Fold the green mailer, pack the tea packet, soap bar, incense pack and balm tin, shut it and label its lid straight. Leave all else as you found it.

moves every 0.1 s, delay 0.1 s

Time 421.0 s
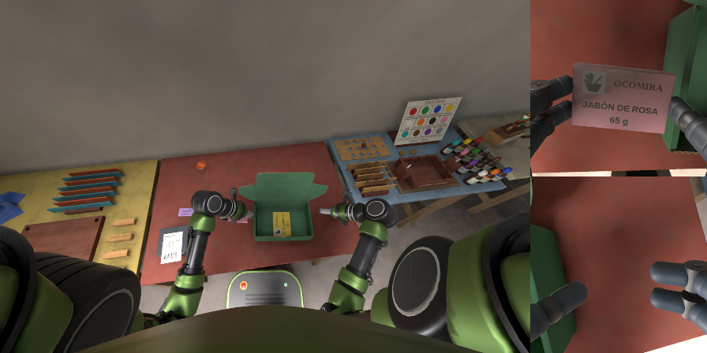C558 R578691326504594534600499491047t500468629i512531630m488531630e551653232 L480688321495598517600505499075t500549645i512456646m488456645e446654230

L566502501500498499500
L565502501
L565502501
L565502501
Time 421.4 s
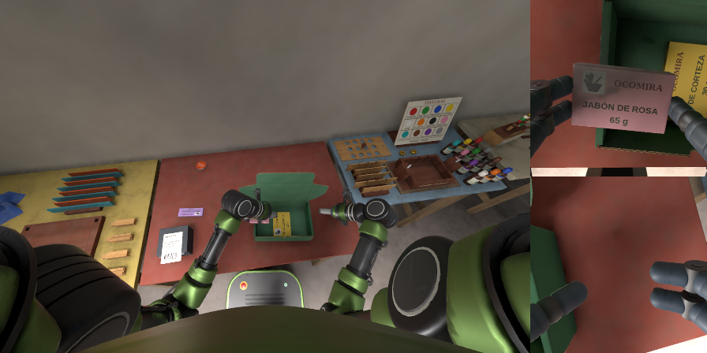C558 R578691326504594534600499491047t500468629i512531630m488531630e551653232 L502690321495598517600505502075t500549645i512456646m488456645e445655238

L562505501
L544517501
L523531500
L506541499
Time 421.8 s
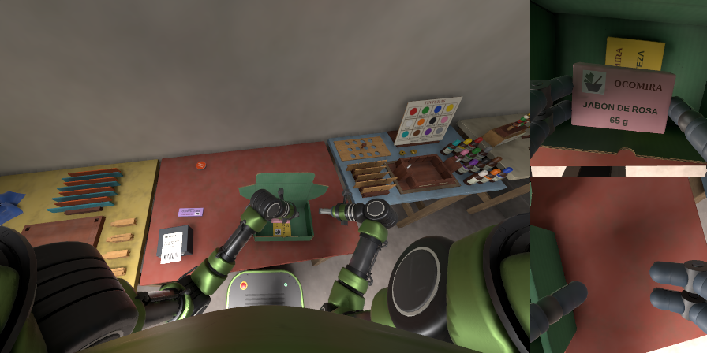C558 R578691326504594534600499491047t500468629i512531630m488531630e550653232 L522692321495598517600505502075t500549645i512456646m488456645e452655248

L500544499
L498540499
L499532499t500492500i500506500m500507499
L499519499t500497500i500502500m500502500
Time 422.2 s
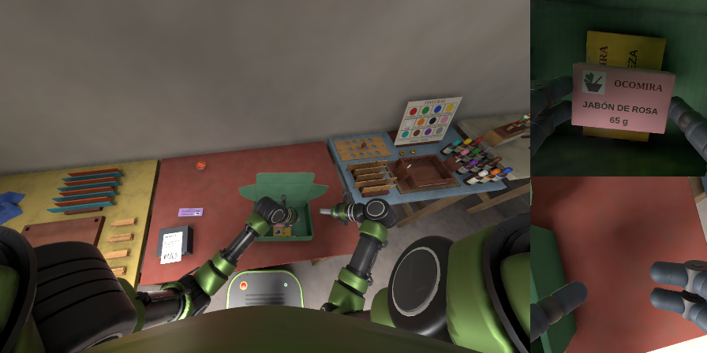C558 R578691326504594534600499491047t500468629i512531630m488531630e550653232 L524706321495598517600505502075t500549645i512456646m488456645e451655248

Lt500501500i500499501m500499501
Lt500502500i500498501m500498501
Lt500503500i500497501m500497501
Lt500504500i500496500m500496501
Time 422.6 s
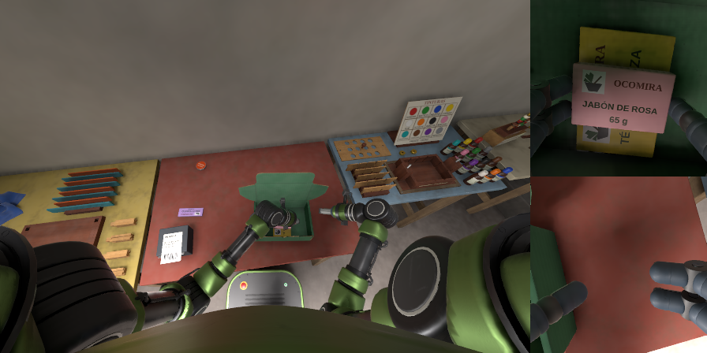C558 R578691326504594534600499491047t500468629i512531630m488531630e550653232 L524711321495598517600504502079t500550645i512454646m488454646e451656247

Lt500506500i500493500m500493500
Lt500503500
Lm500496500
hold
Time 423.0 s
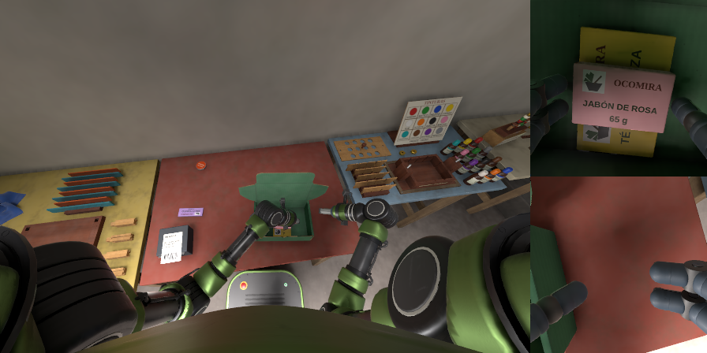C558 R578691326504594534600499491047t500468629i512531630m488531630e550653232 L524711321495598517600504502090t500555645i512448647m488448646e451656247

hold
L500483499
L500466499
L500453500
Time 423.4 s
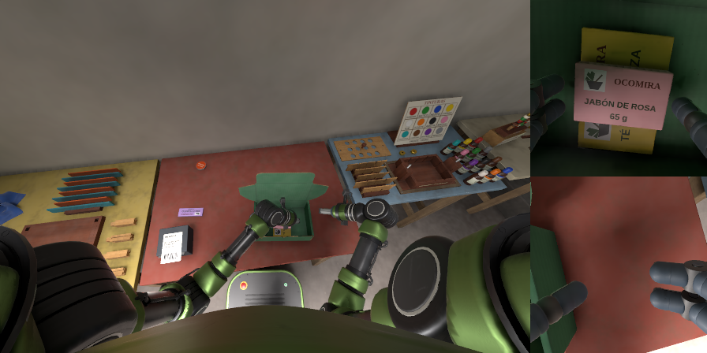C558 R578691326504594534600499491047t500468629i512531630m488531630e550653232 L524708321496598518600504502091t500555645i512447647m488446647e451655247

L496452499500498500500t500494501i500504500m500504500
L479461499499491499500t500487496i500512497m500512497
L460471498499484499500t500487495i500512496m500512496
L446479498499479499500t500487489i500513490m500513490
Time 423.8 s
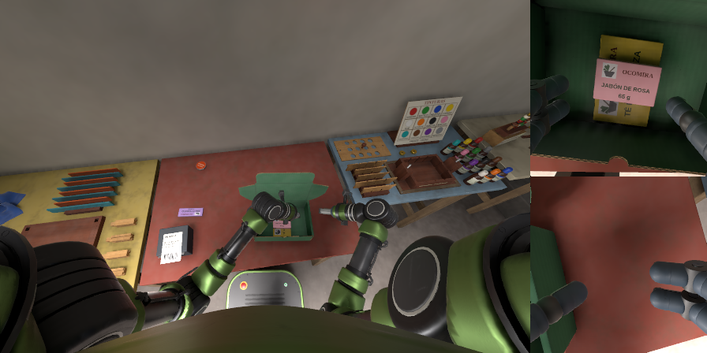C558 R577691326504594534600499491047t500468629i512531630m488531630e550653232 L520694321495598517600503507076t500547644i512454646m488453645e451655247

L440481497499477499500t500494493i500506493m500507493
L440482497499476499500t500495493i500504493m500505493
L440482498499476499500t500497496i500502496m500503496
L440482498498476499500t500497500i500502500m500502500
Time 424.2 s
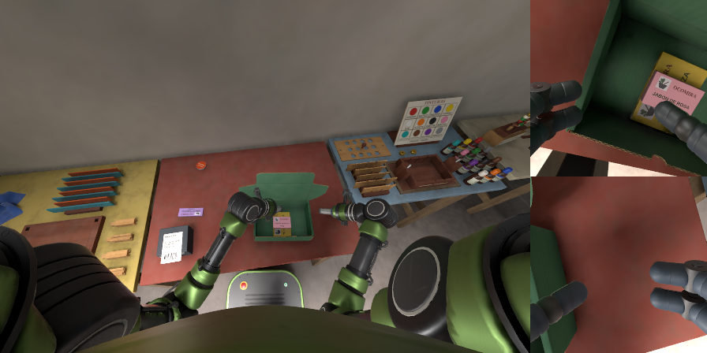C558 R578691326504594534600499491047t500468629i512531630m488531630e551653232 L501687321493599514594502534056t500537635i512464637m488464637e445655238

L440482498498476499500t500498498i500502497m500502497
L439483498498475499500t500498500i500501500m500501500
L439483498499475500500t500496498i500503499m500503499
L439486499499476500500t500501500i500499500m500499500
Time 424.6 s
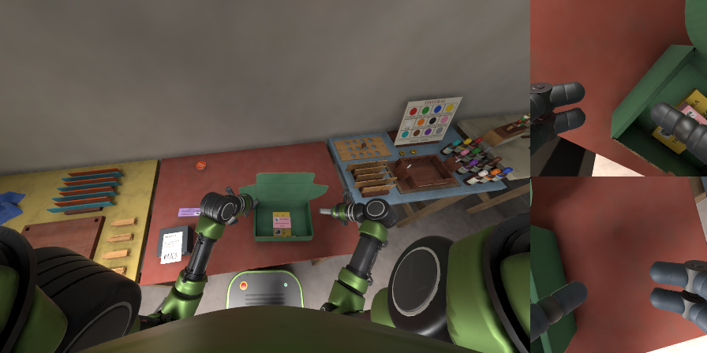C558 R578691326504594534600499491047t500468629i512531630m488531630e550653232 L477680320492599509578501562050t500534633i512466635m488467635e444653227

L439491502499476500500t500499499i500501499m500501499
L440501507499476499500t500498499i500502499m500502499
L441512511498476500500t500495499i500504499m500504499
L443522515498476500500t500495499i500504499m500504499
